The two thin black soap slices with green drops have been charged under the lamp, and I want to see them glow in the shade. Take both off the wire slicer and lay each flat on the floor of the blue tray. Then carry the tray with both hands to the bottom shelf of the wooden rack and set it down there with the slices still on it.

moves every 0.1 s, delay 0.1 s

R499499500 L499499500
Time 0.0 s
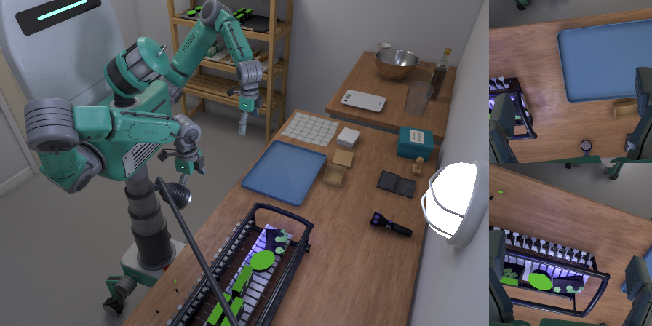C539 R456701458500600500538500593116e391612414 L502691531500600500538500593116e469614607

B500503501
B499511503
B498523505
L500499506 B497534507
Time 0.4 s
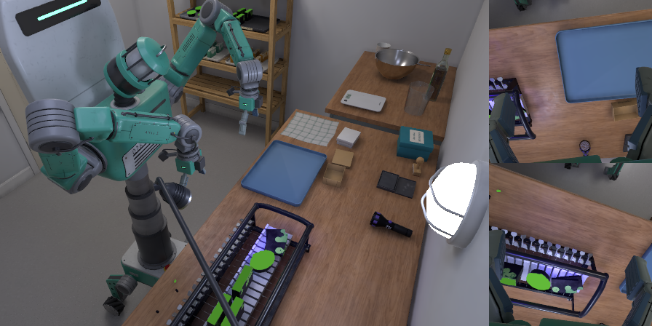C539 R457701459500600501537499593116e392612416 L502691533500600501537499593116e470614608

B497545510
B496553512
B495559513
B494563514
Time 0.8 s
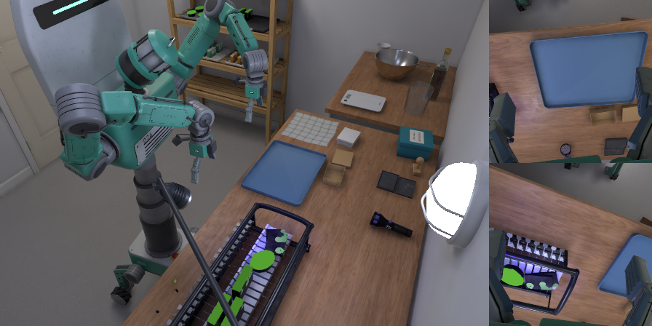C539 R465701482500600500534500594116e402612435 L508691557500600500534500594116e473614630

B494565515
B494565516
B494564516
B494562515
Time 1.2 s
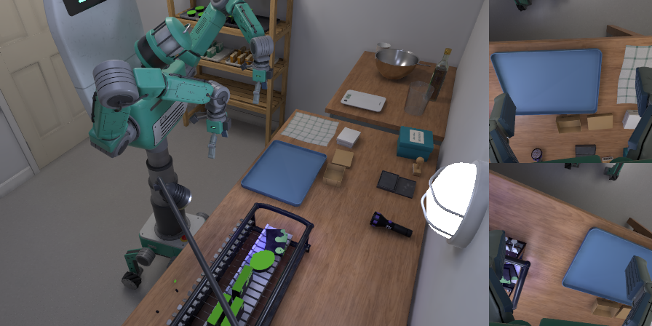C539 R475701514500600500530500595116e413612462 L515691591500600500530500595116e476614660

B495557513
B496550511
B497542510
B497532508
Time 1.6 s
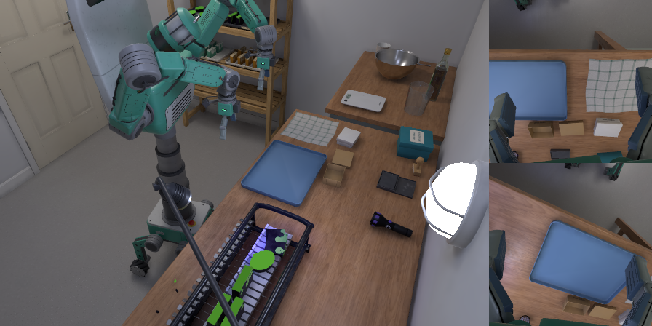C539 R483700541500600499526501597116e423612486 L519691619500600499526501596116e478614686

B498521505
B499509502
hold
hold
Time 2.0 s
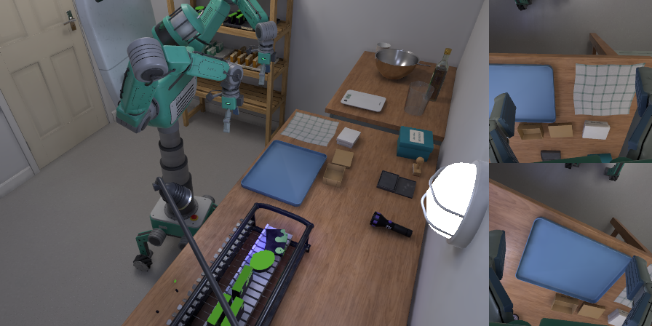C539 R484700550500600499525501597116e425613495 L520691628500600499525501597116e478614696

hold
hold
hold
hold
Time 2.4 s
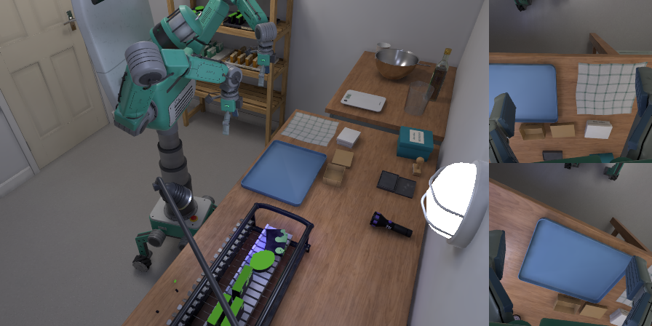C539 R484701547500600500525500597116e426613495 L520691626500600500525500597116e478614696

hold
hold
hold
R501500493500497500500 B500500500
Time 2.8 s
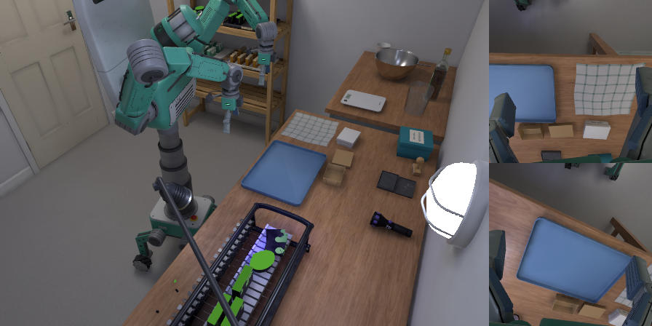C539 R484701549500600500525500597116e426612496 L520691627500600500525500597116e478614698

R504502485500494500495
R509505472500488500500 L499499500
R513507461500482500489
R517509450500478500500e502527464
